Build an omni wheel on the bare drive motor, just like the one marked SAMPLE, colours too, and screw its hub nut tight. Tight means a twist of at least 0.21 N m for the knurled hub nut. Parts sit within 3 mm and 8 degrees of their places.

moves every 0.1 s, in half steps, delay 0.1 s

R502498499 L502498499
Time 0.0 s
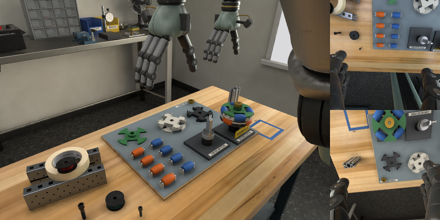C529 R555556456501600500422501438126t500425645i523574647m500574647r477574647e628480447 L503546376500600500578500562126t500576645i523426647m500426647r477426647e510460298

B500504506
B501514519
B501526537
B501536551
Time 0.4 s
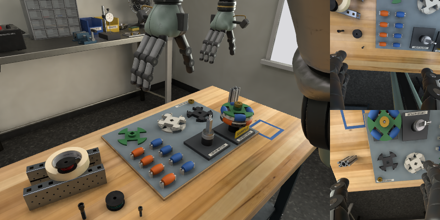C529 R548556452500600500424500435126t500425645i523574647m500574647r477574647e623480445 L500546370500600500576501565126t500576645i523426647m500426647r477426647e509460294

B500542560
B500544562
B501538555
B501531545
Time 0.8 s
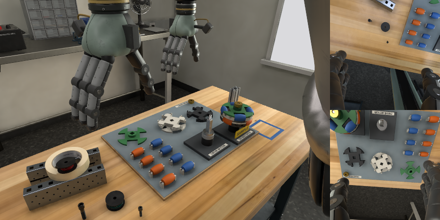C529 R512556424502600501437502422126t500425645i523574647m500574647r477574647e590480434 L478547335501600501563499578126t500576645i523426647m500426647r477426647e503461265

R512500511 B500519529
hold
hold
hold
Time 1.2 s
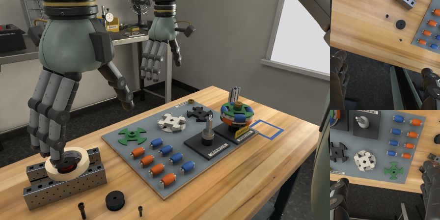C529 R501556413501600501443501418126t500425645i523574647m500574647r477574647e574480426 L474546321500600501557499582126t500576645i523426647m500426647r477426647e502460250

hold
hold
L499500493
hold
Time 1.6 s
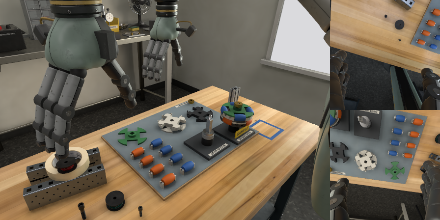C529 R501556414501600500443501418126t500425645i523574647m500574647r477574647e574480426 L474546323500600500557500582126t500576645i523426647m500426647r477426647e502460251

hold
hold
hold
Ri500501500r500501500
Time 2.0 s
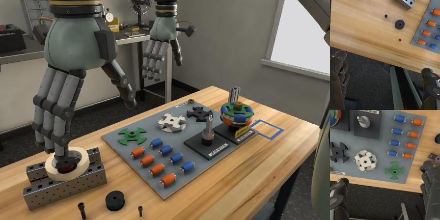C529 R501556414501600501443501418126t500425645i523574647m500574647r477574647e574480426 L474546323500600500557500582126t500576645i523426647m500426647r477426647e502460250

Ri500507497r500507497
Ri500516492r500516492
Ri500518490r500518490
Ri500519487r500519487
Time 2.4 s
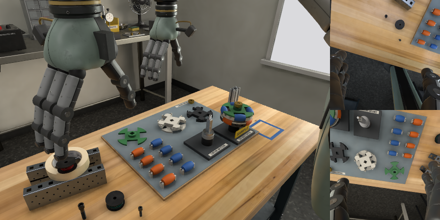C529 R501556414501600501443501418126t500425645i523585642m500574647r477585642e574480426 L474546322500600500557500582126t500576645i523426647m500426647r477426647e502460250

Ri500513491r500513491
Ri500510493r500510493
hold
hold
R504466502500492500500t500503500m500498500e506472476 L486492483e485512492
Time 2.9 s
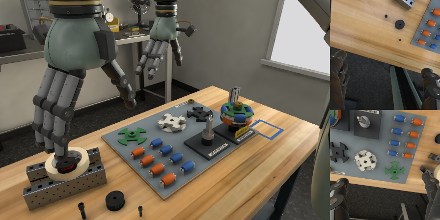C529 R501556414501600501443501418126t500424645i523602630m500574647r477602630e574480426 L474546323500600500557500582126t500576645i523426647m500426647r477426647e502460250

R509432508500484500500t500506500m500494500e519442455 L470488468e483516483
R523414520501478502500t500509500m500491500e535430446 L468496462e488512486
R538418538501472502500t500510500m500490500e547432447 L474506470e494508492
R553444562500468500500t500510500m500490500e554450467 L488506486e494504500
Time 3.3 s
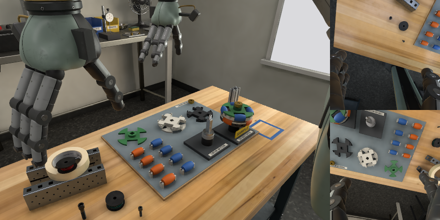C529 R503545417501600501451501413119t500430645i523601631m500567647r477601631e579470419 L469545317501600500557499582126t500576645i523426647m500426647r477426647e500463247

R563480580500466500500t500508499m500490499e554476501 Le497500505
R566514586500462500500t500506499m500490499 L504498505
R563538583500460500500t500506500m500490500
R560556573500460500500t500507500m500495500
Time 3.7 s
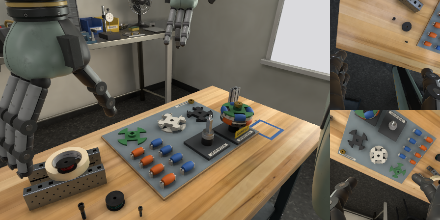C529 R516539432500600501476501403096t500441645i523601631m500554646r477601631e592463417 L467546315500600500557500582126t500576645i523426647m500426647r477426647e500463246

R557566567501458502500t500508500m500496500e542538559
R551572559501458502500t500502500m500495500e534548561
R545580556502460499500t500508501i500499500m500480499r500499500e527552559
R540586550503458500500t500499500i500502498m500500501r500502498e522556557
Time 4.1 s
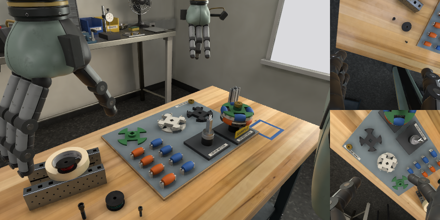C529 R528553447500600500508500400083t500447645i523601631m500547646r477601631e602470429 L467546315500600500557500582126t500576645i523426647m500426647r477426647e500464246

R535592544501458502500t500502499m500505500e521564556
R532596538500460500500t500503499i500503498m500508500r500503498e517568551
R529596533500462500500t500503499i500504496m500504499r500504496e512568545
R523600527501462502500i500503497m500502500r500503497e509576545
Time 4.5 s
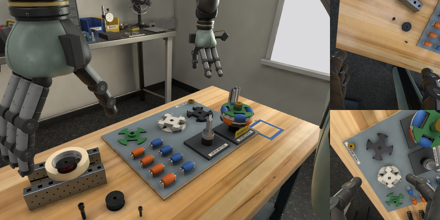C529 R536574457500600500539500408079t500449645i523600632m500546647r477600632e608484442 L467546316500600500557500582126t500576645i523426647m500426647r477426647e500464246

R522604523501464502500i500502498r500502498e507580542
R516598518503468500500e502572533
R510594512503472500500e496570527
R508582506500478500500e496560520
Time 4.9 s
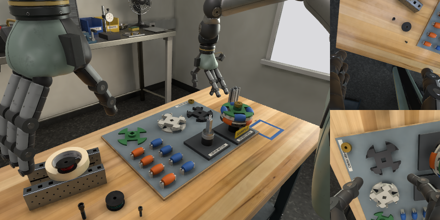C529 R540596463500600500563500422079t500451645i523603629m500548647r477603629e610500450 L467546316500600500557500582126t500576645i523426647m500426647r477426647e500463246

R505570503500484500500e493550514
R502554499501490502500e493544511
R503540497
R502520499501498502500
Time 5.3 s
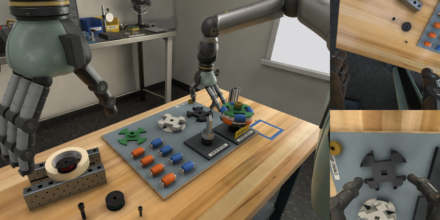C529 R541613464500600500573500431079t500451645i523603629m500548647r477602629e609512454 L467546316500600500557500582126t500576645i523426647m500426647r477426647e500463246

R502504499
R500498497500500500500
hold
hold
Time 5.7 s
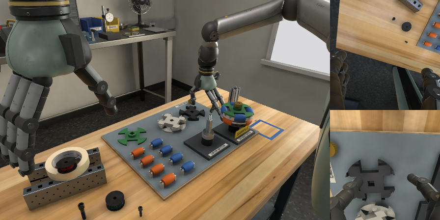C529 R541615464500600500573500432079t500451645i523603629m500548647r477602629e609514454 L467546316500600500557500582126t500576645i523426647m500426647r477426647e500463246

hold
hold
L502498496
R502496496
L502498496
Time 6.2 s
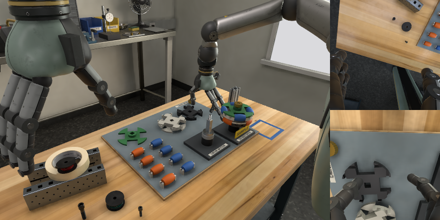C529 R541615464500600500573500432079t500451645i523603629m500548647r477602629e609514454 L467546316500600500557500582126t500576645i523426647m500426647r477426647e500463246

hold
R502498499
hold
R490492501
R471484503500502500500
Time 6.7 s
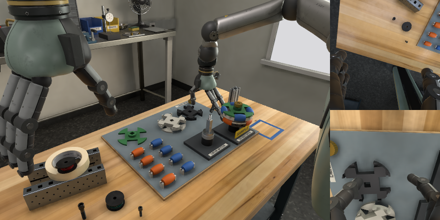C529 R541615464500600500573500432079t500451645i523603629m500548647r477602629e609514454 L467546315500600500557500582126t500576645i523426647m500426647r477426647e500463246

R459482504500504500500
R454490505500504500500
R460500505
R470506505500502500500
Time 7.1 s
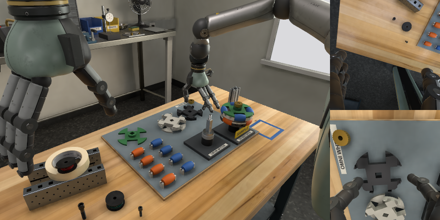C529 R532613466500600500571500430079t500451645i523603629m500548647r477602629e601513453 L467546315500600500557500582126t500576645i523426647m500426647r477426647e500463246

R481508503
hold
hold
hold
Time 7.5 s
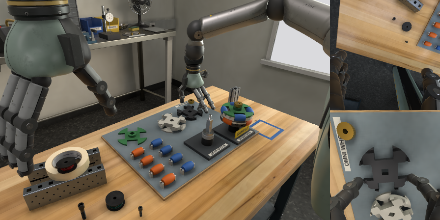C529 R528614466500600500571500429079t500451645i523603629m500548647r477602629e596514452 L467546315500600500557500582126t500576645i523426647m500426647r477426647e500463246

R502508499501500502500t500503500m500497500
R502520499t500505500m500495500
R502528499
R500530500m500495500
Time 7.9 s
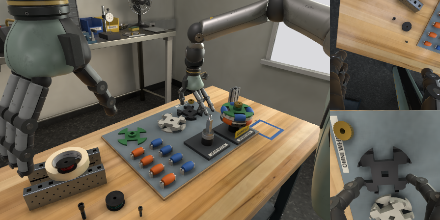C529 R529617466500600500571500429073t500454645i523603629m500544647r477602629e596515452 L467546315500600500557500582126t500576645i523426647m500426647r477426647e500463246

R502526499t500503500m500495500e494522502
R502518499t500505500m500495500e501524504
R502510499m500495500
Rt500505500m500495500
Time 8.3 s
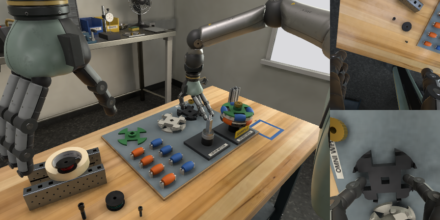C529 R528623466500600500571500429063t500458645i523603629m500539647r477602629e595519453 L467546315500600500557500582126t500576645i523426647m500426647r477426647e500463246

Rt500505500m500495500
R502498499t500505500m500495500
Rt500505500m500495500
Rt500505500m500500499
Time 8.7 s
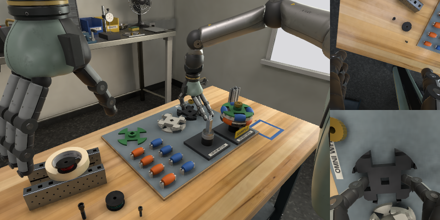C529 R528623466500600500571500429054t500463645i523603629m500535647r477602629e595520453 L467546315500600500557500582126t500576645i523426647m500426647r477426647e500463246

Rt500502500m500496499
Rt500506499i500496504m500487498r500496504
Rt500511498i500494505m500479496r500494505
Rt500512497i500494505m500479495r500494505
Rt500514497i500494505m500479495r500494505
Ri500494505r500494505
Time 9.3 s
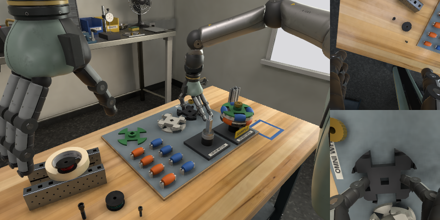C529 R528623466500600500571500430051t500464645i523597634m500533646r477597634e595520453 L467546315500600500557500582126t500576645i523426647m500426647r477426647e500463246

Ri500493505r500493505
hold
R502494499
R502476499i500496503r500496503
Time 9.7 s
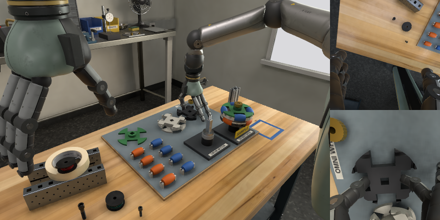C529 R528623466500600500571500429051t500465645i523590639m500533646r477590639e595520453 L467546315500600500557500582126t500576645i523426647m500426647r477426647e500463246

R503454495500502500500i500495503r500495503
R504432480i500497502r500497502
R509418464500502500500
R513416441500504500500
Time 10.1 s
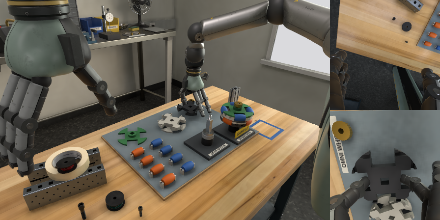C529 R529614465500600500570500429051t500465645i523585642m500533646r477585642e598516453 L467546315500600500557500582126t500576645i523426647m500426647r477426647e500463246

R517424422500504500500e522454492
R521434408500504500500e517450489
R523442401500504500500e511448485
R524454398499504498500e504452483
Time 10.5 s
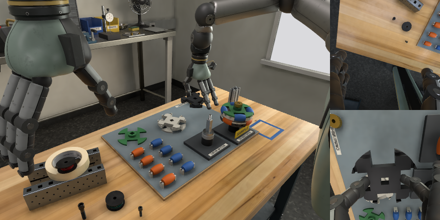C529 R532598449499600501568502427051t500465645i523586642m500533646r477586642e604506452 L467546315500600500557500582126t500576645i523426647m500426647r477426647e500463246

R522460394499504498500e498462486
R524468395499504498500e494462484
R522474400499504498500e489458481
R521484408e483470483
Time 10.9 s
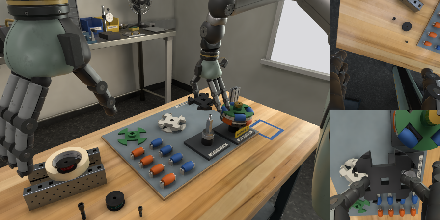C529 R536589428499600501566502425051t500465645i523586642m500533646r477586642e605497448 L467546315500600500557500582126t500576645i523426647m500426647r477426647e500463246

R517492425497502500500e482484489
R512508450
R507518468
R504514486
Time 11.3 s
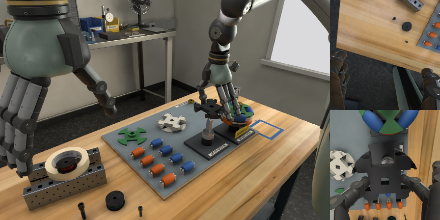C529 R540588411499600501564501424051t500465645i523586642m500533646r477586642e602492446 L467546315500600500557500582126t500576645i523426647m500426647r477426647e500463246

hold
hold
hold
R497502500
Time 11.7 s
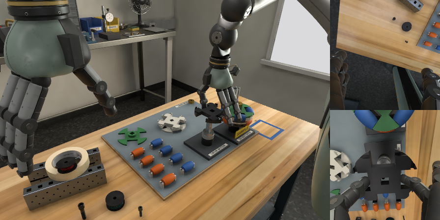C529 R540590410499600500564501424051t500465645i523586642m500533646r477586642e601493446 L467546315500600500557500582126t500576645i523426647m500426647r477426647e500463246

R493506501
R494510500
R499512498
R502516499
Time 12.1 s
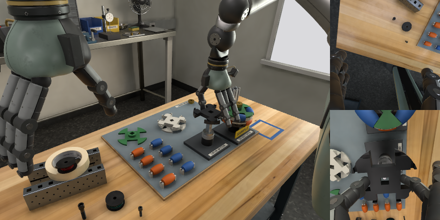C529 R539592410499600500565500424051t500465645i523586642m500533646r477586642e599494446 L467546315500600500557500582126t500576645i523426647m500426647r477426647e500463246

R503518500
R503518500
R502516499
R502522499
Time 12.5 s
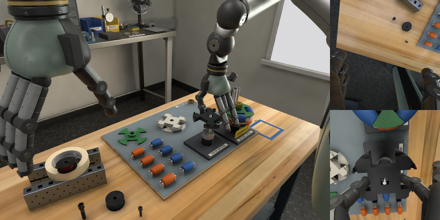C529 R539596410499600500565501424051t500465645i523586642m500533646r477586642e598496447 L467546315500600500557500582126t500576645i523426647m500426647r477426647e500463246

R502530499
R502534499
R502534499
R502528499
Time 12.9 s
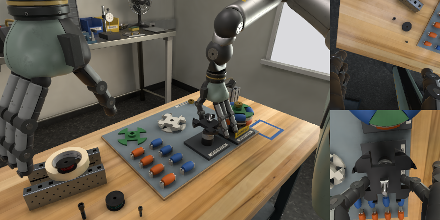C529 R539602410499600500565500424051t500465645i523586642m500533646r477586642e595500448 L467546315500600500557500582126t500576645i523426647m500426647r477426647e500463246

R502522499
R502514499e490502498
R502508499
R503504500
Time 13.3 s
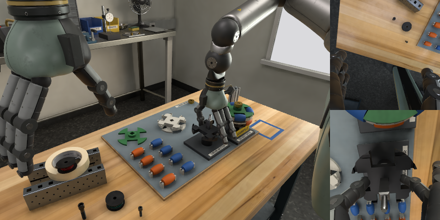C529 R539608410499600500565500424051t500465645i523586642m500533646r477586642e593502448 L467546315500600500557500582126t500576645i523426647m500426647r477426647e500463246

hold
hold
R502502499500494500500
R502502499500490500500
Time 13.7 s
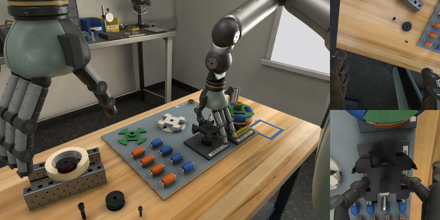C529 R539608410499600500565501424050t500465644i523586642m500533646r477586642e593502448 L467546315500600500557500582126t500576645i523426647m500426647r477426647e500463246

hold
hold
R502502499500508500500
R502502499500516500500
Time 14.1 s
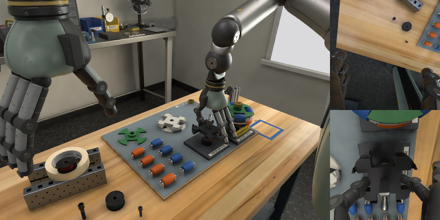C529 R539608410499600500568501426050t500465644i523586642m500533646r477586642e593502448 L467546315500600500557500582126t500576645i523426647m500426647r477426647e500463246

R503502500500512500500
hold
R502502499500494500500
R502502499502488499500
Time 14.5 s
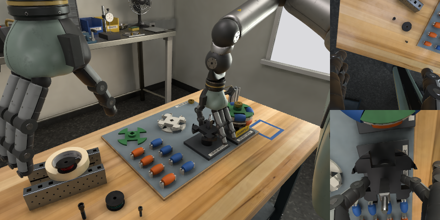C529 R539608410499600500562501422050t500465644i523586642m500533646r477586642e594502448 L467546315500600500557500582126t500576645i523426647m500426647r477426647e500463246

hold
R502502499500500500500
hold
hold
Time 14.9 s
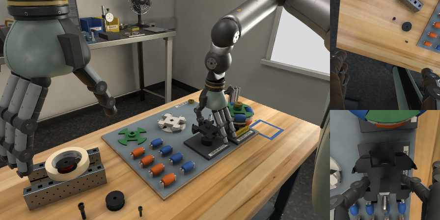C529 R539608410499600501565501424050t500465644i523586642m500533646r477586642e593502448 L467546315500600500557500582126t500576645i523426647m500426647r477426647e500463246

R503502500500494500500
R503504500500490500500
R502504499500492500500
R502502499500500500500
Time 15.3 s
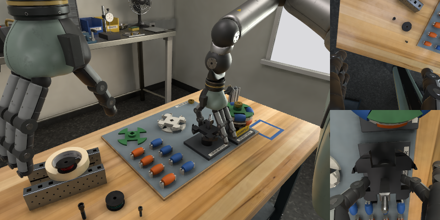C529 R539608410499600500568501427050t500465644i523586642m500533646r477586642e593502448 L467546315500600500557500582126t500576645i523426647m500426647r477426647e500463246

R502502499500512500500
R502504499500522500500
R502502499500518500500
R503502500500506500500
